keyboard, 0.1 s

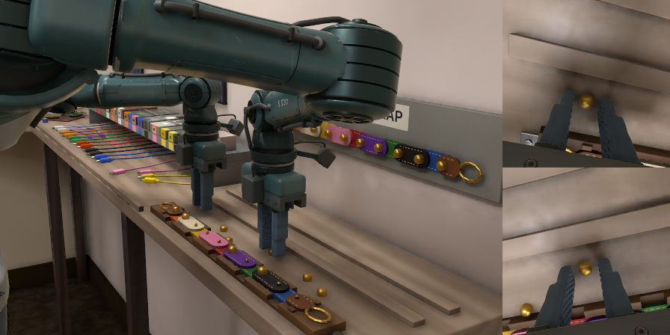R 31 350 870, 0 100 1, 50 1 -87, 26. L -93 350 1086, -1 100 0, 50 1 -87, 26. Base. Camera 359, 0 25 97, 100 0 0

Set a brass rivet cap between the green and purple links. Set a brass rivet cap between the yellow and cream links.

-
